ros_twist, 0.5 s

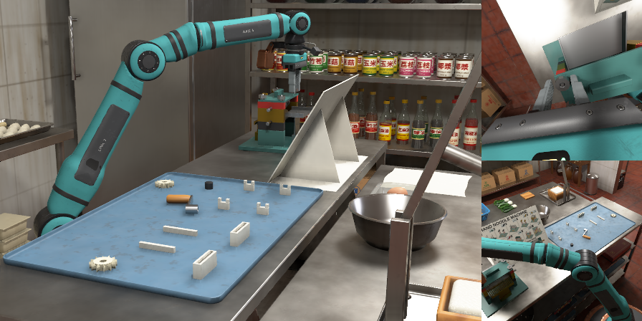R 588 647 189, 0 0 -100, 1 -100 0, 34. Base. Camera 1422 -1436 495, -43 87 -25, 89 45 0

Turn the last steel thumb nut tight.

twist: {linear: {x: 0.001, y: 0.000, z: 0.000}, angular: {x: 0.00, y: 0.00, z: 0.85}}
gripper: {position: 0.034}
cmd_vel: {linear: {x: 0.000, y: 0.000}, angular: {z: 0.000}}
